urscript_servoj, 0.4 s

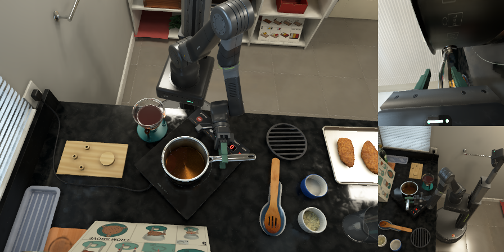R joints -48 41 111 36 -67 75, 539 271 145, 97 25 0, 0 2 -100, 52. Torso joints 478. Base. Camera 868 199 1010, -45 -9 -89, -24 97 3
servoj([-0.8368, 0.7200, 1.9389, 0.6365, -1.1753, 1.3081])
rq_move(136)
set_torso([0.478])
set_base([0.000, 0.000, 0.0000])

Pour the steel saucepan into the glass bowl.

servoj([-0.8469, 0.7146, 1.9558, 0.6445, -1.1877, 1.3069])
